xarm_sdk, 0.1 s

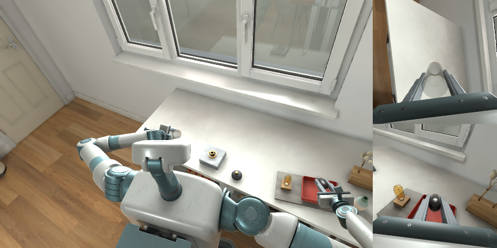R 470 -525 123, 83 23 -52, 27 -96 2, 31. L 604 311 135, 67 1 -74, 74 -15 66, 58. Camera -223 -262 1260, 60 33 -73, 31 -93 -17
right.set_servo_cartesian([469.5, -524.6, 122.8, 178.3, -58.9, 17.3])
right.set_gripper_position(206)
left.set_servo_cartesian([604.2, 310.9, 135.3, 138.3, -6.0, 84.2])
left.set_gripper_position(384)

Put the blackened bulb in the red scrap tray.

right.set_servo_cartesian([468.6, -529.1, 111.5, 179.0, -59.4, 16.4])
right.set_gripper_position(167)
left.set_servo_cartesian([604.3, 311.2, 135.6, 138.2, -5.9, 84.2])
left.set_gripper_position(331)
